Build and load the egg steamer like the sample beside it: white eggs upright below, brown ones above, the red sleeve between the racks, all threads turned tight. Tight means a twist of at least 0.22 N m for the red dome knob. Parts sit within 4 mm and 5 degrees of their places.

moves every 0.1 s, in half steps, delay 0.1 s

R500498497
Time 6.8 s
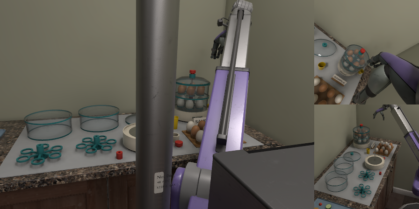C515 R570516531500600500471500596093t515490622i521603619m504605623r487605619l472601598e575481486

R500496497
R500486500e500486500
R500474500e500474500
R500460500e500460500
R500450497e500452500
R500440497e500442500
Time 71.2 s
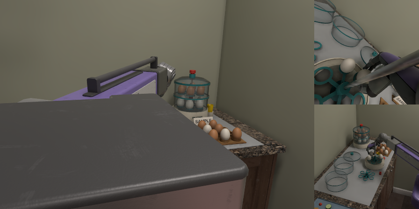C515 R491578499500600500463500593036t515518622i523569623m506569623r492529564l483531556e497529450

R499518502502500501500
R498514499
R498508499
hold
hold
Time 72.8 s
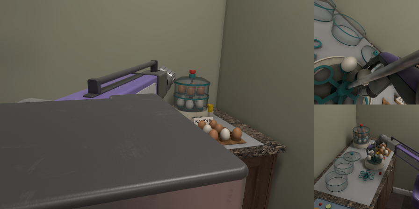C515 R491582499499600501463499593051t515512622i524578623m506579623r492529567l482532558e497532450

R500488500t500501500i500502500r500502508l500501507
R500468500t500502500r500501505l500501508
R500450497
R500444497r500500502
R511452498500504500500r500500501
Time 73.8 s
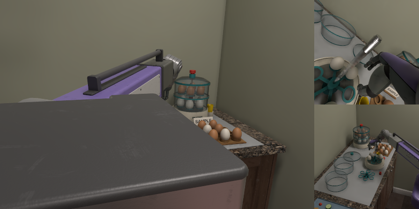C515 R501571499499600501475499597053t515513622i524581623m506582623r492531579l482532570e502523449

R606520503498540499500
R608522504498540499500
R610524508500542497500
R608526510500542497500
R608528510500542497500
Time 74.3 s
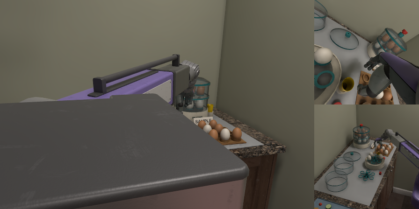C515 R529577500499600500511500599053t515513622i524581623m506582623r492531579l482532570e519528450

R607530508501540498500
R601530509501540498500
R591530509500536497500
R576526510500532497500
R560522508501524498500
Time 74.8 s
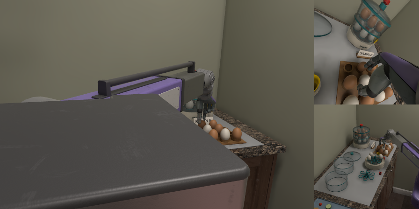C515 R552584503500600500541500591053t515513622i524581623m506582623r492531579l482532570e531534454

R538514504501516498500
R517508501
hold
hold
R498498499500500500500
hold
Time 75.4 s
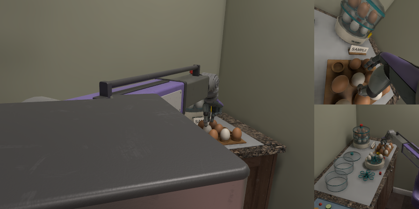C515 R557586503500600500547500588053t515513622i524581623m506582623r492531579l482532570e534536455

hold
R500520500
R500540500
R500550500
R498542499
R498526499
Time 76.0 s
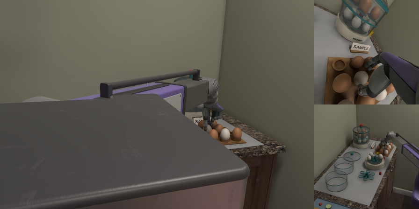C515 R557593503500600500547500588053t515513622i524581623m506582623r492531579l482532570e534543456

hold
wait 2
Rt500501500i500498500m500498500
Rt500504500i500495500m500494500
Rt500508500i500492500m500491500
Rt500510500i500490500m500489500
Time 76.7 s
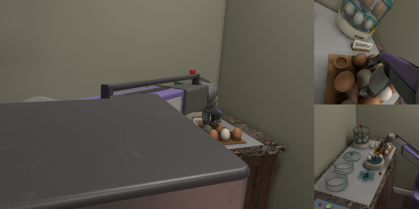C515 R557596503500600500547500588050t515515622i524579623m506579623r492531579l482532570e534544456

Rt500508500i500495500m500494500
Rt500495500i500495500m500496500
Rt500500499i500499500m500497499r500500498
Rt501505498i499497499m500495498r500499496l501499497
Ri499497499l502499496
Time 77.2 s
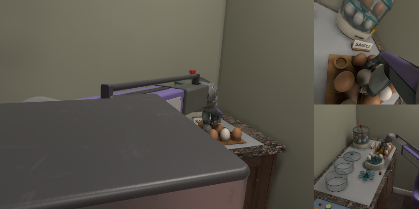C515 R557596503500600500547500588039t515517622i524570623m506571624r492531578l482532570e534544456

Rt500509499i500494499m500493498r500499496
R500496497t500508499r500499496l502499496
R500486497r500499496l501499496
R498474496500502500500r500499496l501499496
R490456490500510500500r500499496l501500497
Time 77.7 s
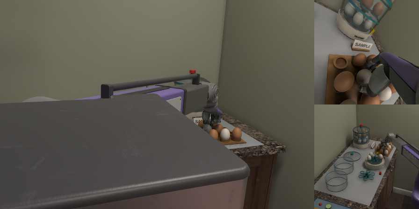C515 R557595503500600500547500588036t515519622i524569623m507570623r492530573l484530564e534543456

R482444481500520500500r500499496l501500497
R469436469500530500500
R456434459500538500500r500499496l500500498
R443438456500540500500
R433446456500542500500
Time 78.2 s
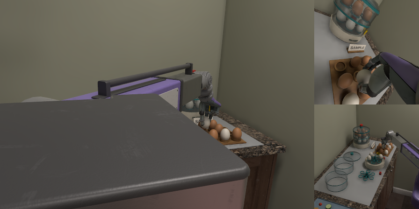C515 R552583498500600500562500578036t515518622i524568623m507569623r492528568l484530559e525533452

R426454459498542499500r500500497l500501499
R425458460498542499500
R422462461499540502500
R420462459499542502500
R420464459499542502500r500501498
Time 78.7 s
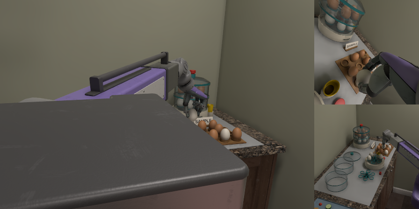C515 R535572488500600500585500553036t515518622i524568623m507569623r492528565l483531557e504524447

R420468459498542499500
R419472458497540500500
R417476457499540502500
R416480456499540502500
R416486456499542502500
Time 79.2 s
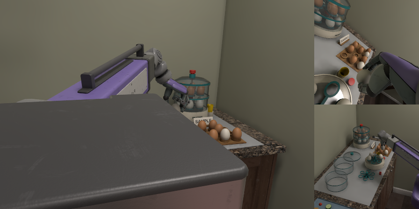C515 R514564478500600501598500518036t515518622i524568623m507569623r492529564l483531557e480517444

R416496459497542500500
R419508464499542502500
R425524470499540502500
R431538478499540502500
R441550488499538502500
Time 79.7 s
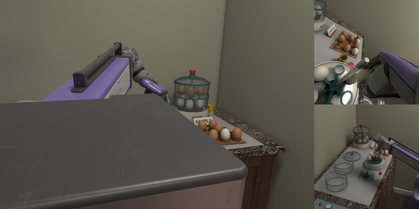C515 R495566469500600501599500484036t515518622i524568623m507569623r492529564l483531557e464520445

R452556496499534502500
R466552502498528503500
R478540503498520503500
R488520503499512502500
hold
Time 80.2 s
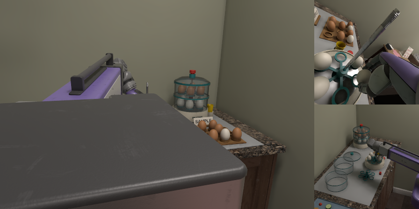C515 R486576468500600500592500462036t515518622i524568623m507569623r492529564l483531557e459528450

R500500500
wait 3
R501498498
hold
R503498500
hold
Rt501510498m499495499r499500498
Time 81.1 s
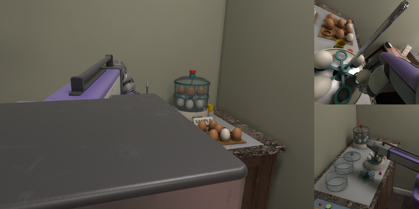C515 R485578469500600500592500460036t515518622i524568623m507569623r492529564l483531557e459529451

hold
hold
R502508497
R504518498
R505520496
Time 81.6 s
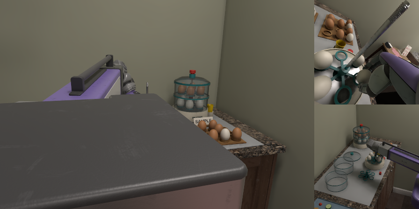C515 R486578469500600500592500460035t515519622i524568623m506569623r492528564l483531557e459529451

R504516498
R501508498
R498502499
hold
hold
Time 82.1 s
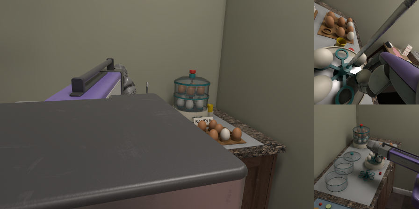C515 R486581469500600500592500460035t515519622i524569623m506569623r492528564l483531557e459532451

hold
Rt500505499i499498500m500497499r500500499
Rt499500500i500499500m500499500r500499500l499500500
Rt500499500i500501500m500501500r499500500l499500500
Rm500501500r500501500l501500500
Rt500499500i500501500m500501500r500501500l501500500
Rt500499500i500501500m500502500
Rt500495500i500505500m500505500l500500501
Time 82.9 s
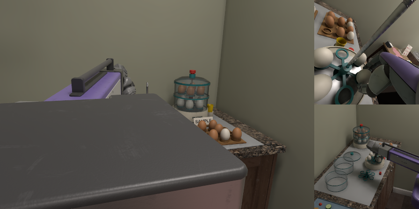C515 R486581468500600500592500460039t516517622i524570623m506571623r492529565l483531556e459532451

Rt500493500i500510500m500511500r500501506l500499505
Rt499495500i500509500r500501507l500500509
Rt499499500i500506500m500505499r500501504l500500506
Rt499502500r499501503l500502509
Rt500503500r499501503
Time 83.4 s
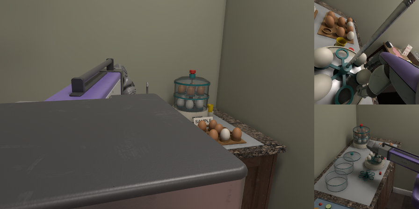C515 R486581468500600500592500460055t515511622i524580623m506581623r492530571l482530564e459532451

R500488500i499501500
R500470500t500501500r500501503
R501452498l501501502
R504442498r500500502
R515446497
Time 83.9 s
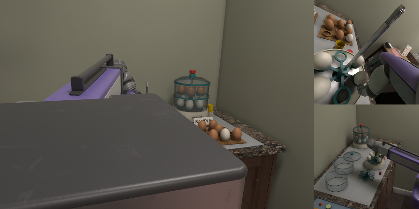C515 R486575469500600500592500460053t515514622i523581623m506581623r491532577l482532570e459528451

R534456495
R558468494
R581476496501502498500
R597486501501504498500
R608496510500506500500
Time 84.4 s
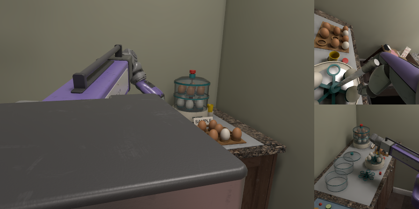C515 R498567468500600500591500459053t515514622i523582623m506581623r491531578l482532570e467520451

R615506517500508500500
R615516527500510497500
R614522532500512497500
R611528537501510498500
R609530538501510498500
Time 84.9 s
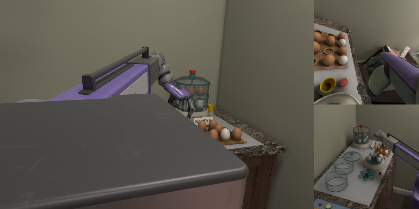C515 R525569473500600500588500452053t515514622i523582623m506581623r491531578l482532570e490521458

R606532538501510498500
R606532538501512498500
R606532538501512498500
R606534538501510498500
R606536538501510498500
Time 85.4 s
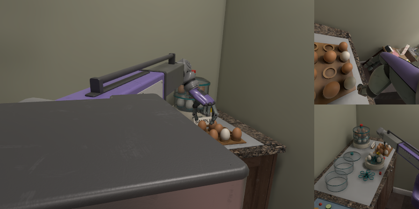C515 R553578483500600500583500444053t515514622i523582623m506581623r491531578l482532570e518529473

R601534536500510500500
R589532532500510500500
R569524528501506498500
R553518520501504498500
R536512512501504498500
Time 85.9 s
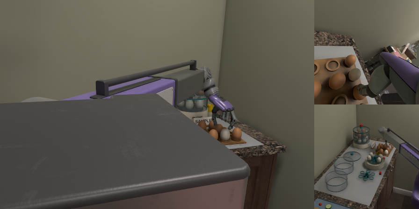C515 R573585491500600500579500439053t515514622i523582623m506581623r491531578l482532570e537535483

hold
hold
hold
R498498499
hold
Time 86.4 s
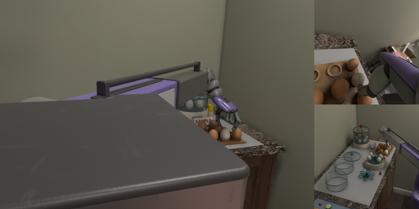C515 R575586492500600500578500438053t515514622i523582623m506581623r491531578l482532570e539536484

hold
hold
R498498499
R497498498
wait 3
R500520500
R499540502
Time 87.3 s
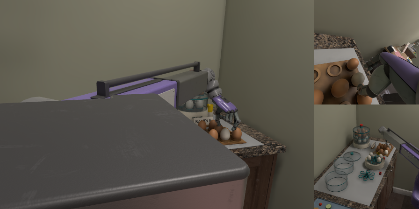C515 R575586492500600500578500438053t515514622i523582623m506581623r491531578l482532570e539536483

R499550502
R498540499
R500524497
R500508497
hold
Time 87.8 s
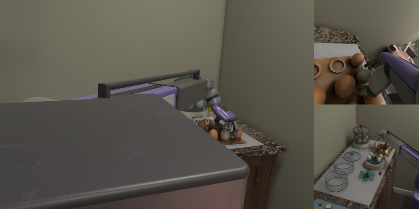C515 R575596492500600500578500438053t515514622i523582623m506581623r491531578l482532570e539544484

hold
Rt500501500i500498500m500499500
Rt500505500i500495500m500495500
Rt500508500i500492500m500492500
Rt500510500i500490500m500490500
Rt500508500i500495500m500496500
Rt500494500i500495500m500496500
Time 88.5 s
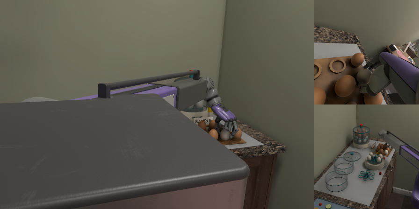C515 R575596492500600500578500438037t515520622i523573623m506572623r491531578l482532570e539544484

Rt500497499i500498500m500499500
Rt501503498i500496499m500497499r500499497l501500499
Rt501508498i500495499m500497499r500499496l501499496
Rr500499496l502499496
R498496499t500507499i499494499m500495499r500499496l502499496
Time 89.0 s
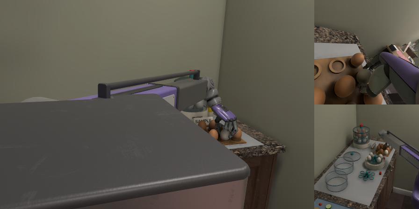C515 R575596492500600500578500438037t515519621i524571623m506570622r491531576l482532568e539544484

R498486499r500499496l502500496
R497472498498498499500t500507499i499493499r500499496l501499496
R489452494498494499500t501508499r500499496l501499496
R477436490500490500500i500495500m500497500r500499496l501500496
R452424481500484500500r500499496
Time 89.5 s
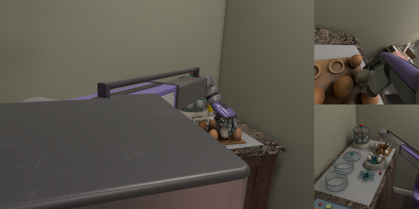C515 R574590491500600500580499440036t515518622i524569623m506569622r492529570l484530561e537538482

R425422473500478500500r500499496
R401432468500476500500m500497499r500500496l500501498
R391446468500474500500
R387458467500474500500
R385464465499474502500r500500497
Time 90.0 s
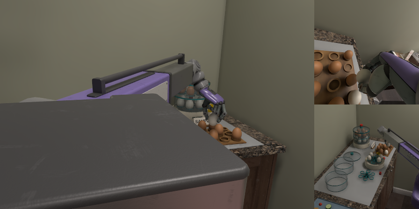C515 R554574485501600500590499456036t515519622i524570623m506569623r492529566l483531557e514525470

R383468466499474502500
R381470467499476502500
R383472469500476500500
R383472469500476500500
R383474469499474502500
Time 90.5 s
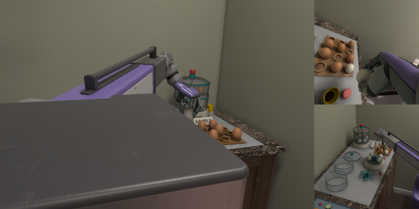C515 R526567478501600500597499475036t515519622i524570623m506569623r492529565l483531556e489520455

R379476471499474502500
R379480473500474503500
R379484478500476503500
R378494485499476502500
R381504495499476502500
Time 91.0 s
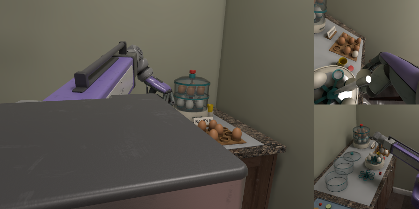C515 R500563472501600500600499494036t515519622i524570623m506569623r492529565l483531556e469517445

R392522506499476502500
R411540518500476503500
R440556530500480503500
R462560534500482503500
R484552531500486500500
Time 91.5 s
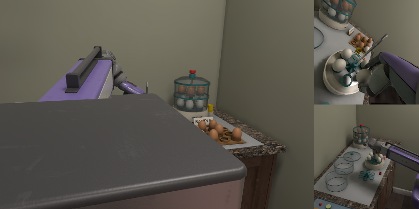C515 R476569474501600500599499513036t515519622i524570623m506569623r492529565l483531556e451522442

R495540524500490500500
R499522514
R501508506
hold
R501498498502500501500
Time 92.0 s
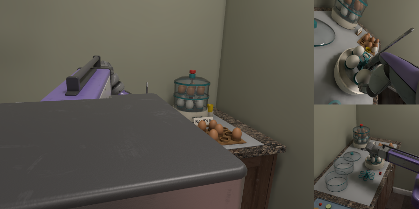C515 R474578479501600499598499520036t515519622i524570623m506569623r492529565l483531556e450529445

R501498498
hold
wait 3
R503498500
hold
hold
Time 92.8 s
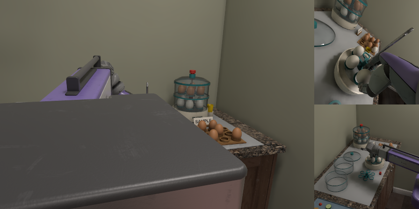C515 R474578479500600500598500520036t515519622i524570623m506569623r492529565l483531556e450529445

hold
R504508498
R504516498
R504518498
R504514498
R503508500
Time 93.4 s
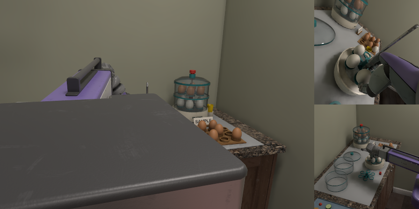C515 R474580479500600500598500520036t515519622i524570623m506569623r492529565l483531556e450531445

hold
hold
Rt501504499i499497499m500498499r500500499
Rt500499500i500499500m500499500r500500501
Ri500501500m500501500r499500500
Rr500500499
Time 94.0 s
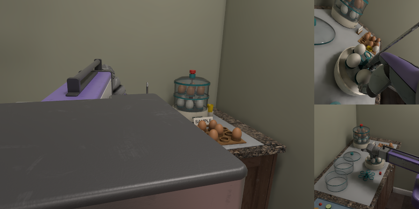C515 R475581479500600500598500520037t515517622i524570623m506569623r492529565l483531556e450532445

Rt500499500i500502500m500502500r500500499
Ri500502500m500502500
Rt500495500i500505500m500505500r500500501l500500501
Rt500493500i500510500m500510500r500500504l499500502
Rt500495500i500509500m500509500r500499506l499500509
Rt500499500r499502508l499500507
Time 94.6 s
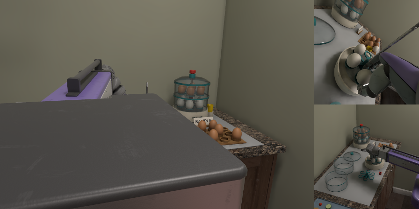C515 R475581479500600500598500520048t515513622i524576623m506576623r492529567l483531557e450532445

Rt500502500r499502507l500501509
Rt500503500r499502505l500501506
Rr500501503l500501502
Rr500501502l500501502
R501488498l500501502
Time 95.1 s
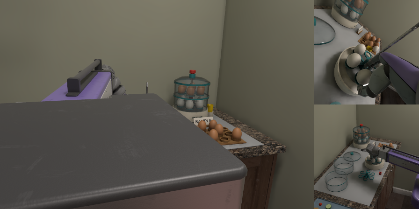C515 R475581479500600500598500520053t515514622i524582623m506581623r491531577l482532568e450532445

R501470498l500500503
R501452498
R501444498
R506450489500496500500
R512466471498492499500
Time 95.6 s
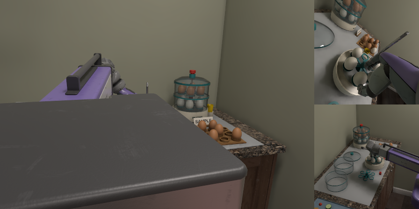C515 R475574479500600500598500520053t515514622i524582623m506581623r491531578l482532570e450526445

R526480462500486500500
R547484465500482500500
R571486479500478500500
R594488492500474500500
R610492504500468500500
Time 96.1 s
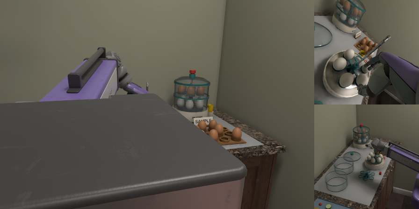C515 R483568473500600500595500532053t515514622i524582623m506581623r491531578l482532570e458521436

R616496510500464500500
R619506513500460500500
R619518513501460498500
R616528516501460498500
R611538522501460498500
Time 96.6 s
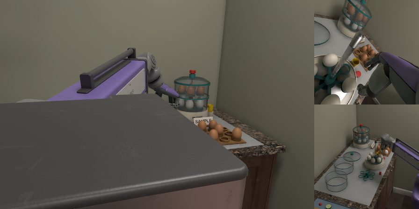C515 R510569475500600499581501558053t515514622i524582623m506581623r491531578l482532570e484522432

R608544530503462500500
R605548534503464500500
R598548537501466498500
R586546533500470500500
R568540527500476500500
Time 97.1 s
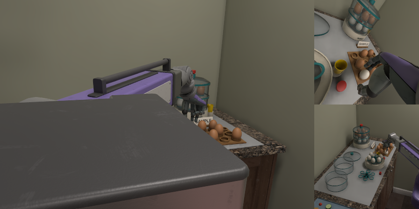C515 R535579481500600499559500581053t515514622i524582623m506581623r491531578l482532570e510530435

R551532519500480500500
R532520511501488498500
R516510505501494498500
hold
hold
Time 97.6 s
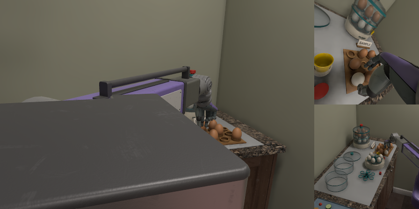C515 R547586486501600499547500588053t515514622i524582623m506581623r491531578l482532570e524536438

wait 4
R496498499
hold
hold
hold
R501522498502500501500
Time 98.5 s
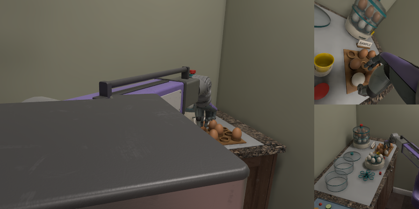C515 R546586486501600500547500588053t515514622i524582623m506581623r491531578l482532570e523536438

R501542498
R501552498
R500544500
R500526500
hold
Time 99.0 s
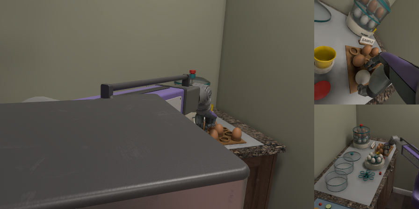C515 R547595486500600500547500588053t515514622i524582623m506581623r491531578l482532570e524544438

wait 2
Rt500503500m500497500
Rt500506500i500497500m500493500
Rt500509500i500493500m500490500
Rt500509500i500492500m500490500
Rt500495500i500493500m500495500
